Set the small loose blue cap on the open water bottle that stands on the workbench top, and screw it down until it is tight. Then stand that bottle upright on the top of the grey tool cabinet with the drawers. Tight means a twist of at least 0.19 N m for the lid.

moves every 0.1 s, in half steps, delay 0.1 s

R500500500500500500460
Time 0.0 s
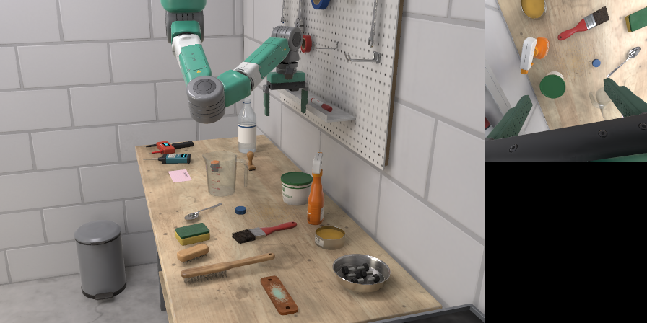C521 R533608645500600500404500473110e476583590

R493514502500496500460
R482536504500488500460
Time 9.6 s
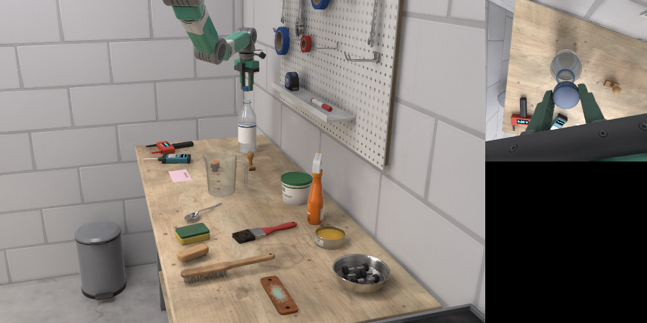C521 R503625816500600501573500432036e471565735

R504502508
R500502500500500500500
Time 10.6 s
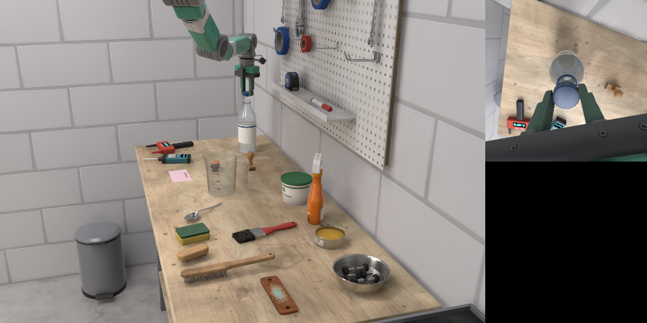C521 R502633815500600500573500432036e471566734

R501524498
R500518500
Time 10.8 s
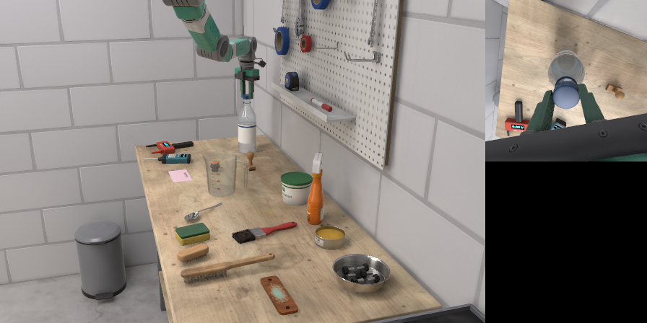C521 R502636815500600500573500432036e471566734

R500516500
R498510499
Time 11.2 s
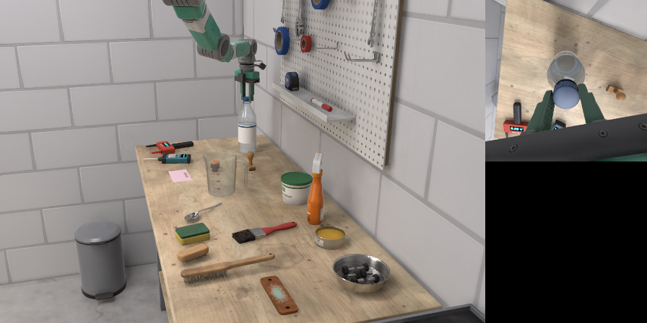C521 R502637815500600500573500432036e472566735

R500506497500524500500
R500506497500554500500
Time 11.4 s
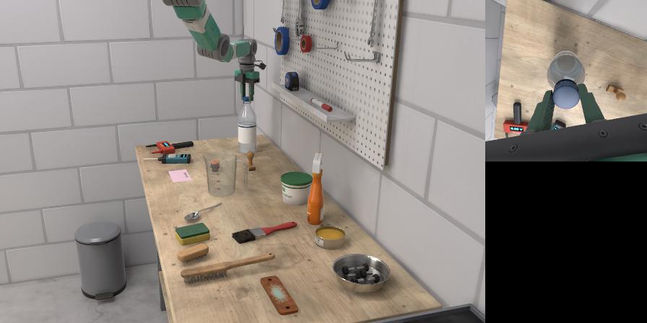C521 R502637815500600500570500428036e472566735

R500506497500584500500
R500506497500604500500
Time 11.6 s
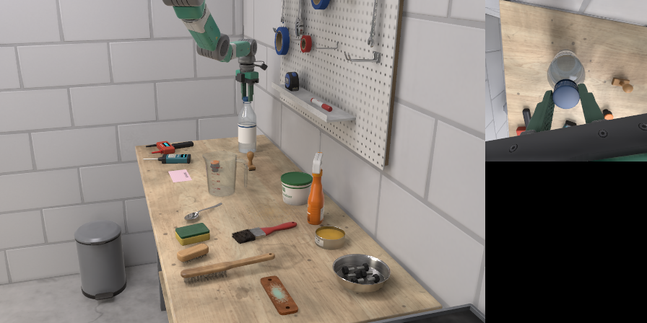C521 R502637815500600500548500412036e471565735

R500506497500614500500
R500506497500618500500
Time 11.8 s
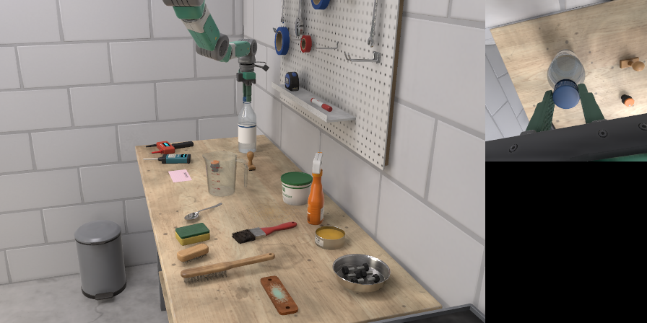C521 R502638815500600500510500401036e470565735

R500506497500618500500
R500506497500618500500
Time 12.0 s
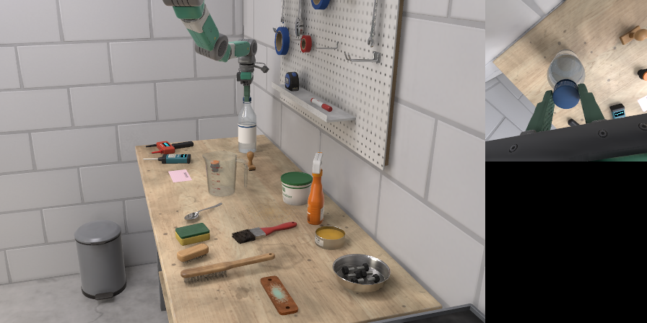C521 R502638815500600500470500405036e469565736

R500506497500616500500
R500506497500616500500
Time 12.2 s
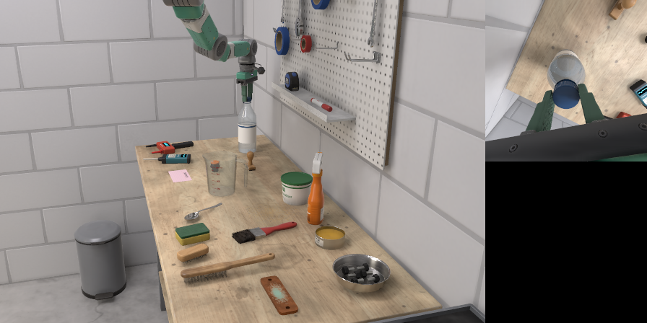C521 R502638815500600500435500424036e469565736

R500506497500618500500
R500506497500620500500e485494506
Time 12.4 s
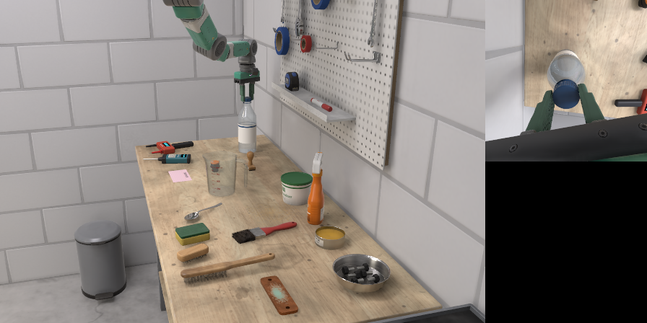C521 R502638815500600500410500457036e468564737

R500508497500616500500
R498508496500616500500
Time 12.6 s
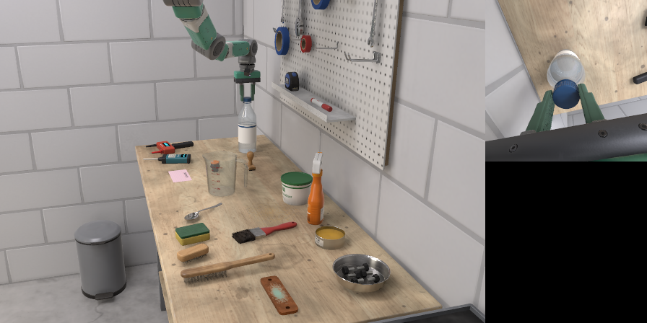C521 R502638815500600500400500495036e466563737

R498510496500618500500
R498514496500618500500
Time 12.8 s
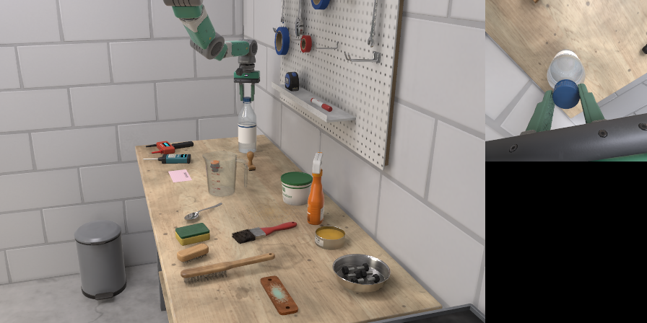C521 R502638815500600500407500536036e465563738

R498516496500618500500
R496518495500616500500
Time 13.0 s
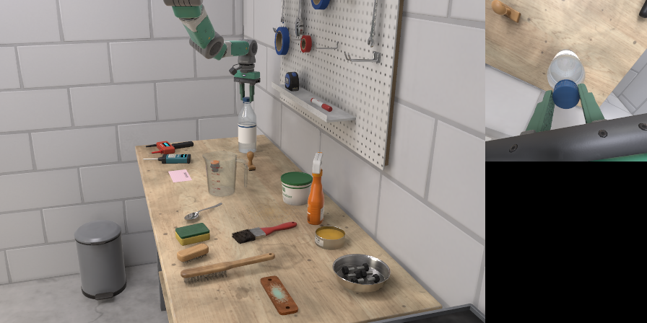C521 R502638815500600500428500570036e465562738

R498520493500618500500
R498522493500618500500
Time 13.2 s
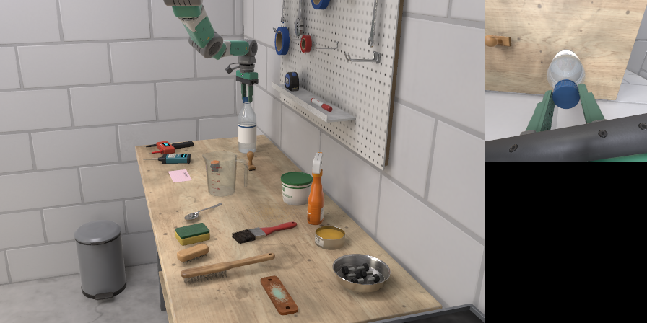C521 R502638815500600500462500592036e464562739

R498524493500616500500
R498526493500610500500
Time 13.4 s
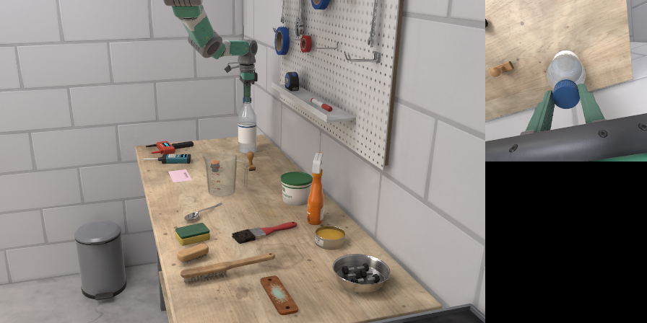C521 R502638815500600500501500600036e464562739

R498526493500594500500
R496528492500576500500
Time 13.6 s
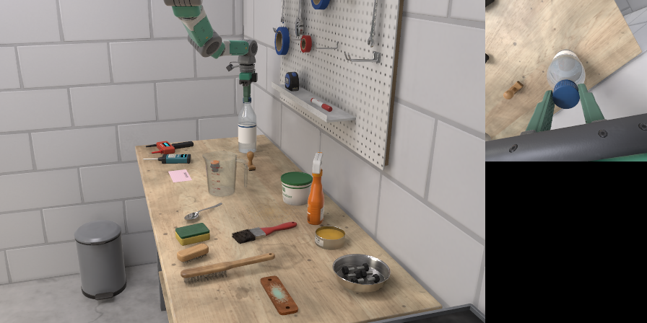C521 R502638815500600500534500594036e463561740

R497528490500560500500
R497528490500546500500
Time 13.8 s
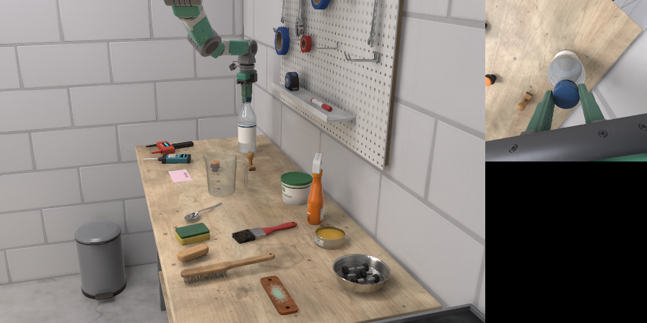C521 R502638815500600500554500584036e463561740

R498528489500538500500
R498528489500534500500
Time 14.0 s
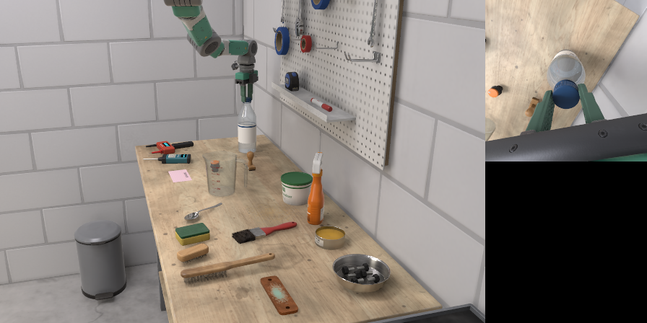C521 R502638815500600500564500577036e463561740

R498528489499532502500
R498528489499532502500
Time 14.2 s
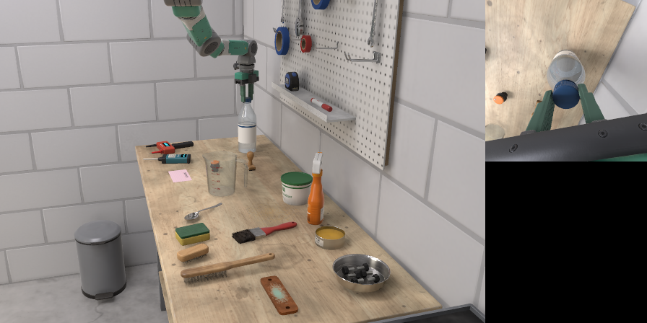C521 R502638815500600500572500570036e463560740

R498528489500532500500
R497528488500532500500
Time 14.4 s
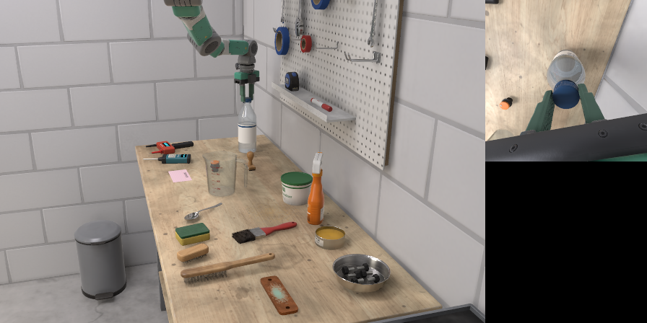C521 R502638815500600501578500562036e463560740

R497528488499534502500
R497528488499532502500e502496501
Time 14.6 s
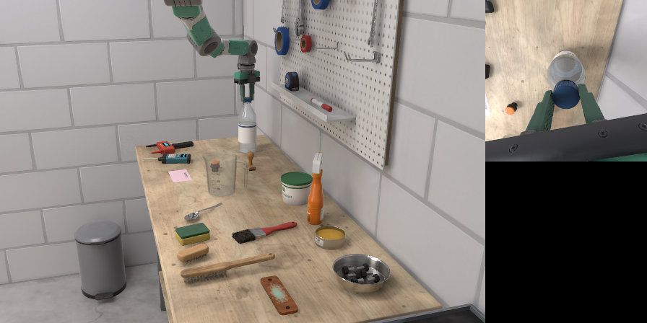C521 R502638815500600501584499554036e462560740

R497528488499532502500e502498501
R495528486499532502500
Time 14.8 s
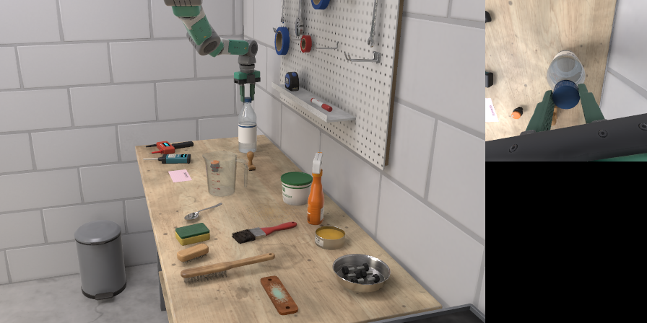C521 R502638815500600501589500545036e462559741

R495528486499534502500
R494528488497534500500
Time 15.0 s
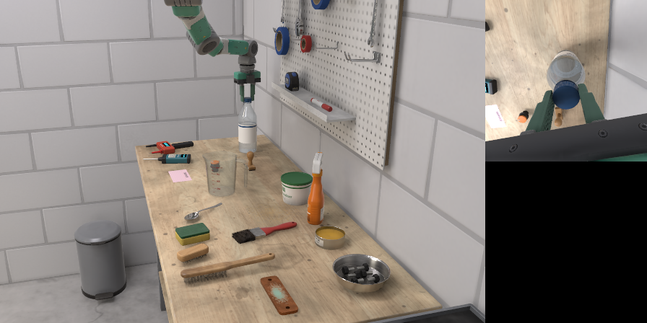C521 R503638815500600501594500535036e461560741

R494528488497532500500
R496526489499532502500
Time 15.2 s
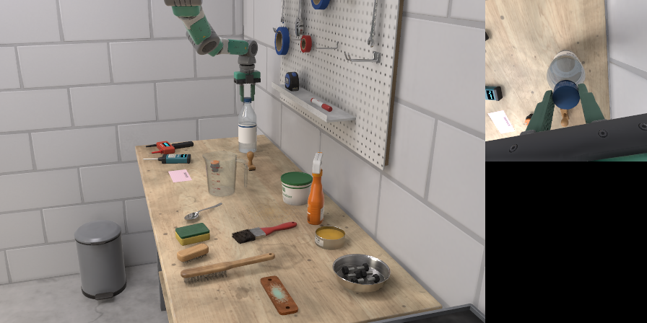C521 R502638815500600501597499525036e461559741

R497526488499534502500
R497526488499534502500
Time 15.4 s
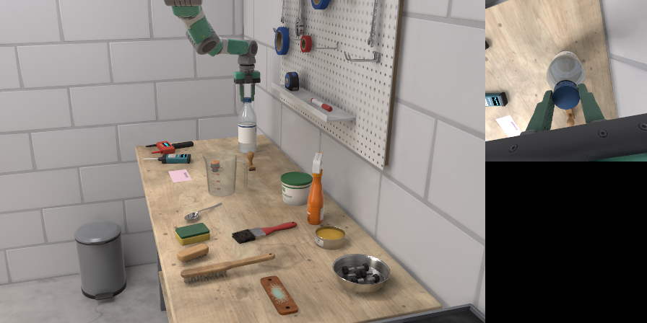C521 R503639815500600501599500515036e461559741

R496526489499532502500
R496526489499530502500
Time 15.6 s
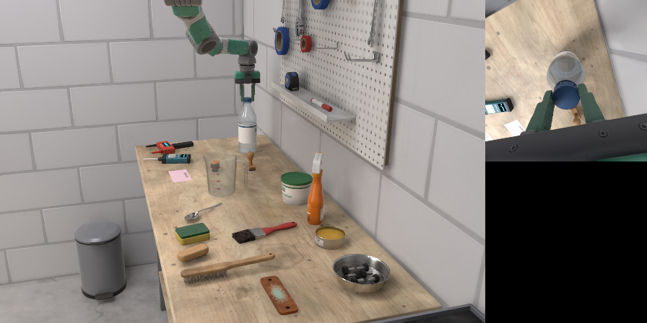C521 R503639815500600501600500505036e461559741

R496526489499522502500
hold
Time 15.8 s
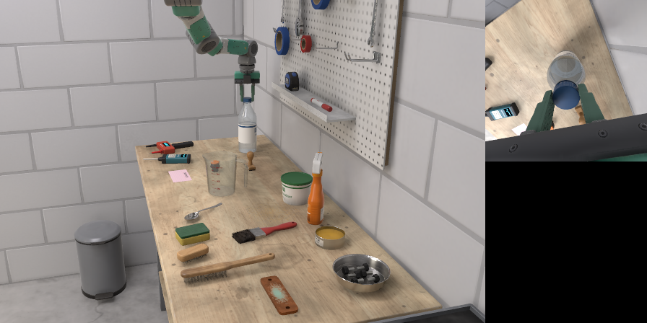C521 R503639815500600501600500497036e461559741

hold
R496504489
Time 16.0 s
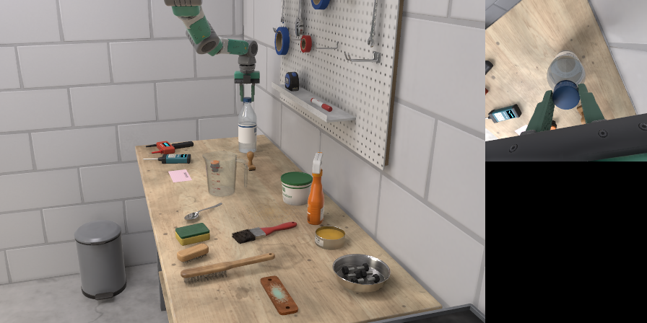C521 R503639815500600501600500496036e461559741

R497482490
R498450496
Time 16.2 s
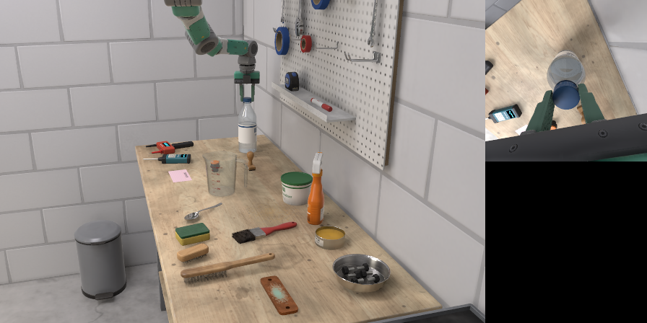C521 R502638814500600501600500495036e459560741

R503418502
R500410493501498498500
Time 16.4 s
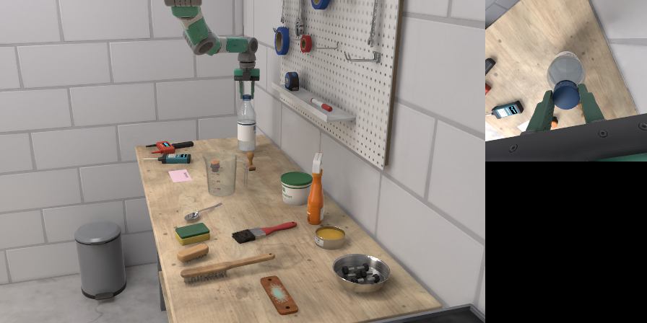C521 R502630814500600501600500495036e457559741

R500418473498496499500
R500434453498494499500
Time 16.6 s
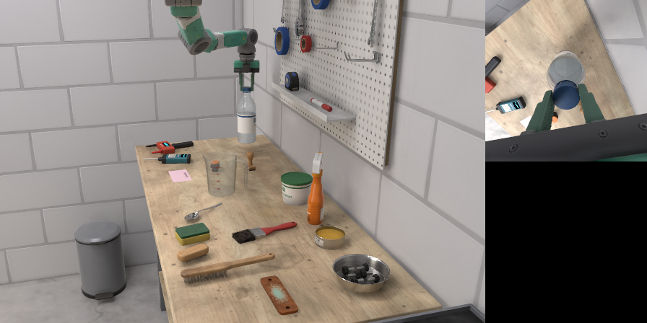C521 R502622812500600501600500496036e452560741

R499450434497494500500e451528476
R497466413499492502500e449542465
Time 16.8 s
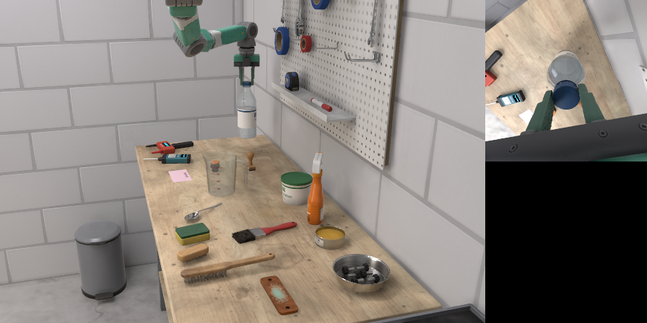C521 R502616803500600501600500499036e447563738

R497470403497490500500e455548457
R497470393498490499500e457550451
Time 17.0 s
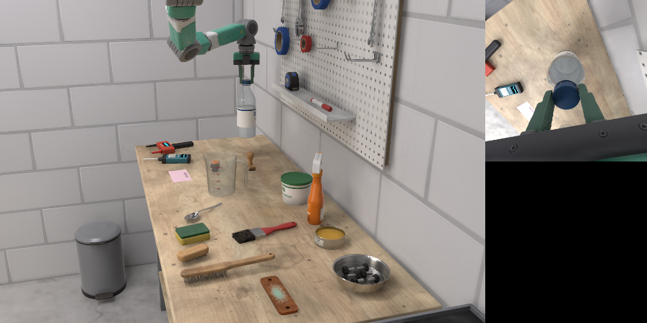C521 R502614793500600501600500503036e442568734

R496468395498490499500e453532460
R497468393500488500500e443510473
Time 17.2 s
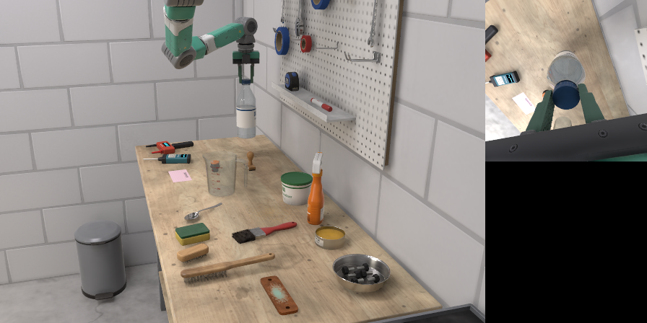C521 R501611785500600501600500506036e437572729

R495470392497488500500e438494486
R497470390497490500500e438482494
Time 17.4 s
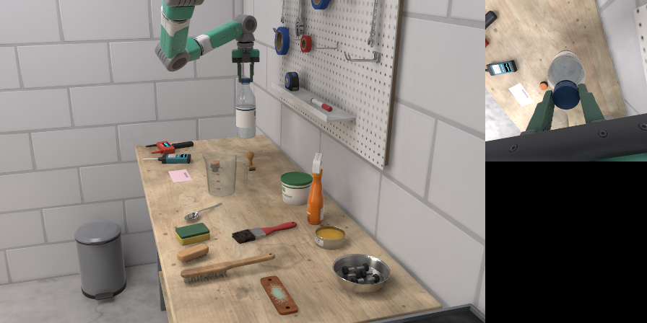C521 R501608774500600502600500510036e431572727

R495470389497490500500e440474500
R495468389497490500500e445464507
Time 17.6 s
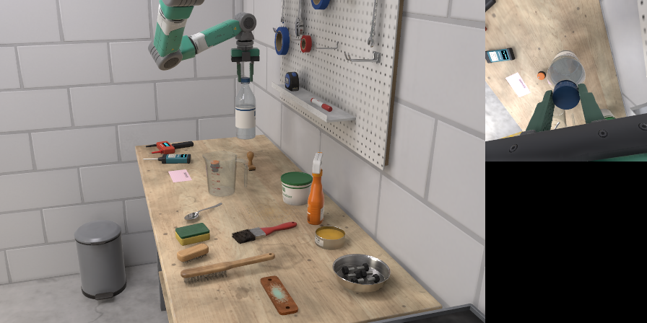C521 R501605763500600502599500513036e425570727

R495468389497488500500e450456513
R495468392497488500500e457446521
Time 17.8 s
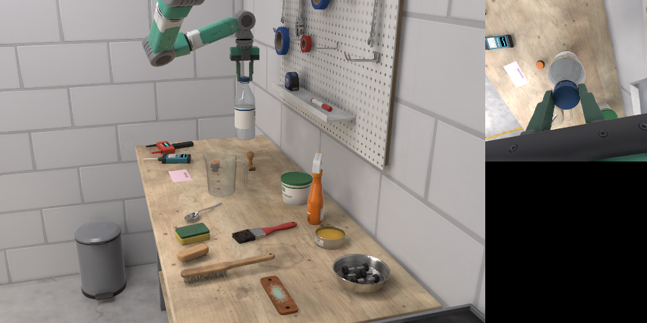C521 R500602752500600501598500517036e420566728

R495470392497490500500e464442525
R495472399497490500500e476440529
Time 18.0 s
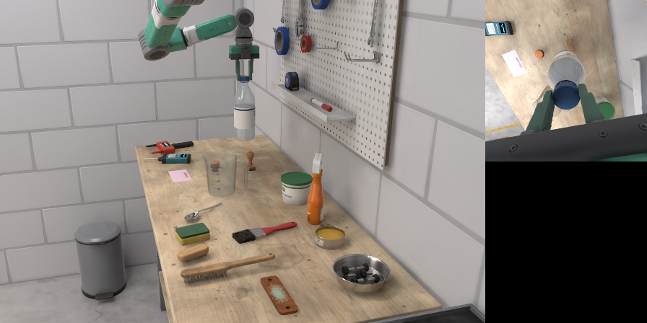C521 R500600741500600501598500521036e416560730

R496474408497490500500e486442532
R498478429e493448530
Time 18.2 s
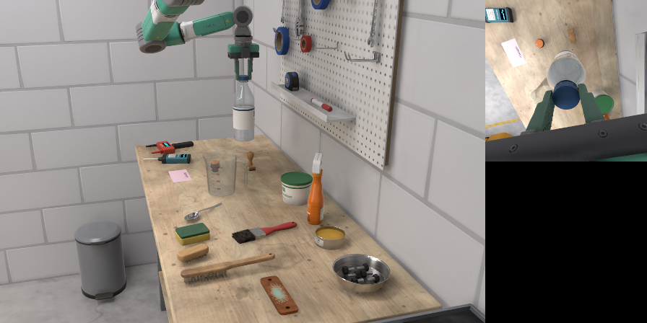C521 R499597731500600501597500525036e414554733

R499484452497496500500e499456524
R501490476e500470517
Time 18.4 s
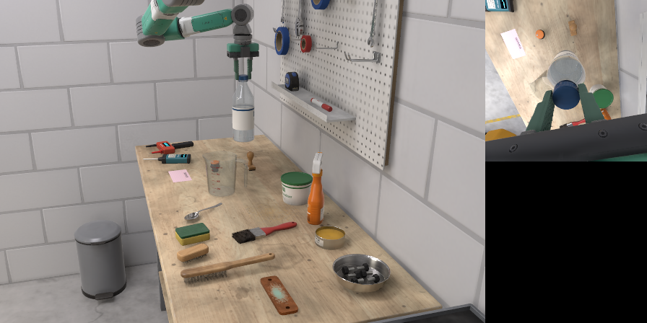C521 R499596726500600500597500526036e414550735

R500494490500498500500
hold
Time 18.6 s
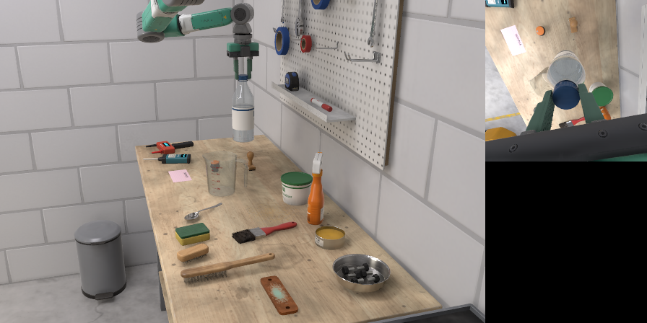C521 R499596725500600500596500527036e414548736

hold
hold
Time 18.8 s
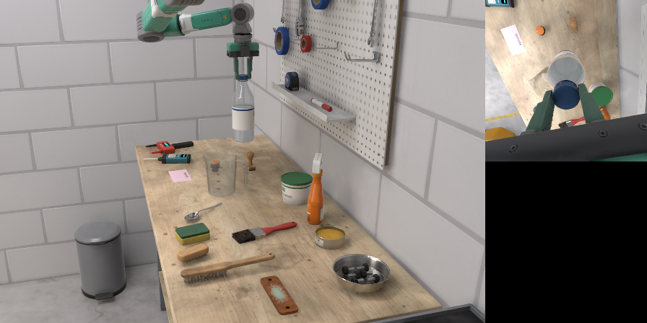C521 R499596725500600500596500527036e414548736

B499500500
B496500500
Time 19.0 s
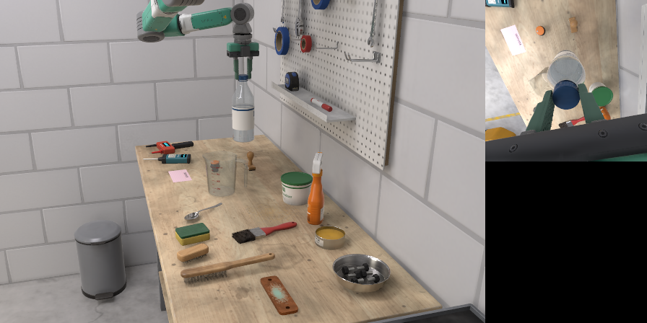C521 R499596725500600500596500527036e414548736

B492500500
B487500500
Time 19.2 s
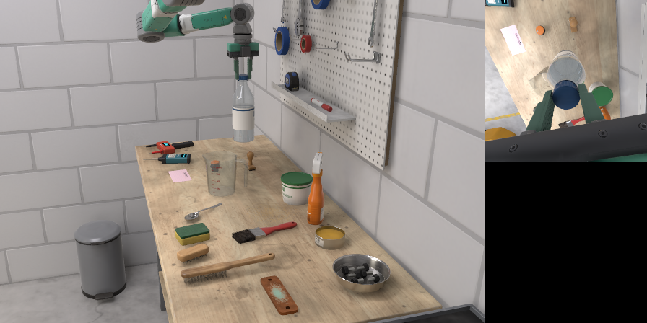C521 R499596723500600500596500527036e415548735

B482500500
B477500500
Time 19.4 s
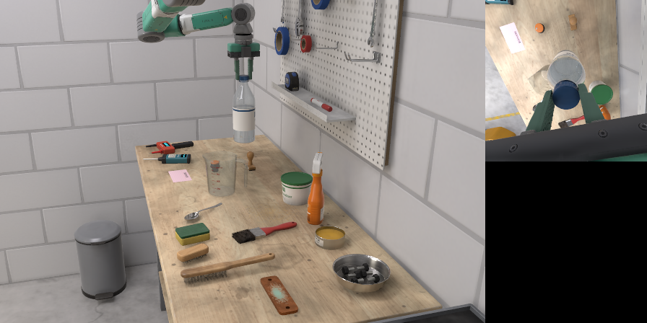C521 R500596720500600500596500527036e415548732

B472500500
B468500499
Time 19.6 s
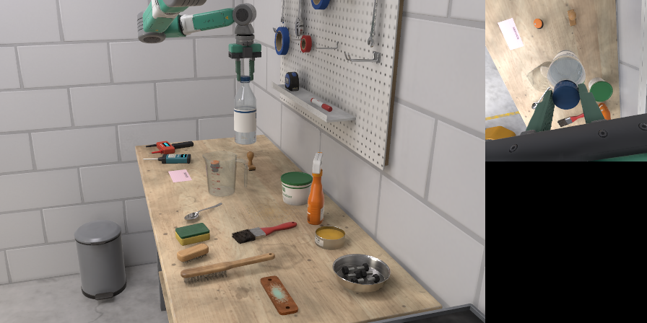C521 R502596713500600500596500527036e417548726

B464500499
B460499500
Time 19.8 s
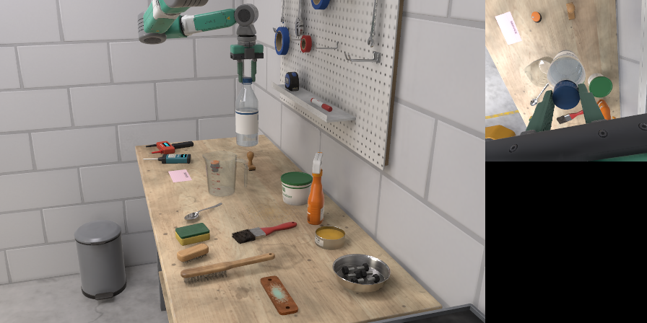C521 R504596708500600500596500527036e419548719

B456499500
B452500500
